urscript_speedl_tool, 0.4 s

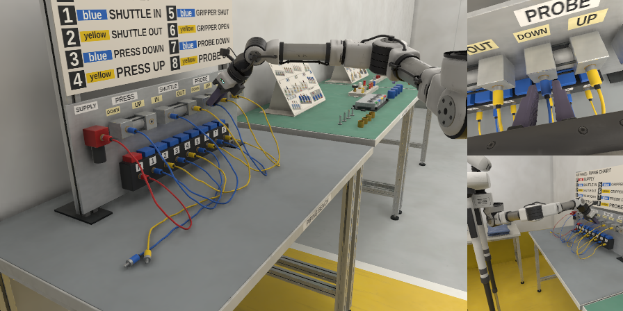R -71 261 1279, -60 71 38, 54 0 84, 22. Base. Camera 488, -1 33 94, 100 3 0

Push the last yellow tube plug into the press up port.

speedl(in_tool([-0.030, -0.091, -0.116, 0.26, 0.01, -0.26]), a=5)
rq_move(191)
set_base([0.000, 0.000, 0.000])
